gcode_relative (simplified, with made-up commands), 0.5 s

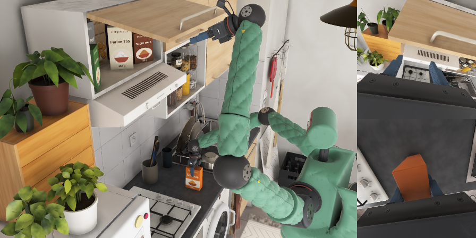R 911 -255 119, 0 0 -100, 18 -98 0, 50. L 470 403 1217, 90 16 -41, 17 -98 1, 70. Camera -253 1513 1524, 53 -73 -43, -81 -59 0

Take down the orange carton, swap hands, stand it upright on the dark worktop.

T1 G91 G1 X0.1 Y0.1 Z-0.7 A0.0 B0.0 C0.0 S47.4
T2 G91 G1 X-13.2 Y41.8 Z60.5 A-0.2 B0.9 C0.0 S69.9
